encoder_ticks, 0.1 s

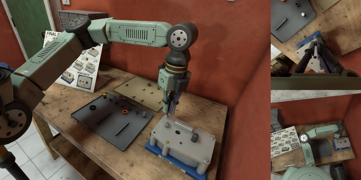R joints -44 113 82 101 66 93 -143, 699 -91 115, 0 0 -100, 99 -12 0, 6. Torso joints 614. Base. Camera 410 -372 432, 40 74 -54, 89 -46 4
1551,3333,2982,3195,2797,3103,423,6,614,0,0,2048

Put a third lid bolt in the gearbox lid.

1551,3330,2986,3200,2801,3097,422,0,614,0,0,2048
